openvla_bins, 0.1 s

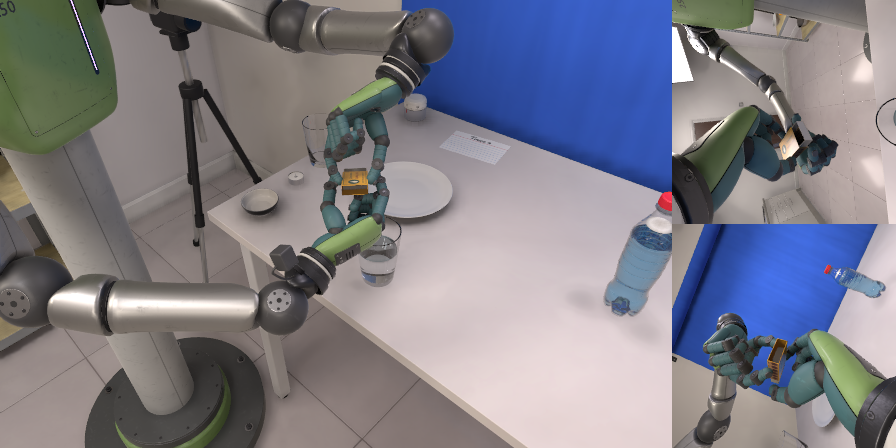R 30 -67 749, 0 -87 49, 100 -4 -7, 28, tips 15 17 124, 15 77 125, 6 43 74, -10 40 66, -21 39 60. L 28 -68 712, 1 100 -6, 100 -1 -6, 19, tips 14 -24 124, 15 -71 125, 6 -45 63, -10 -43 56, -22 -42 51. Camera 1448, -5 -76 -64

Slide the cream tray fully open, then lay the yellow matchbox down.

128 128 128 128 128 128 76 128 128 128 128 128 128 128 128 128 128 128 128 128 128 128 128 128 128 128 128 128 9 128 128 128 128 128 128 128 128 128 128 128 128 128 128 128
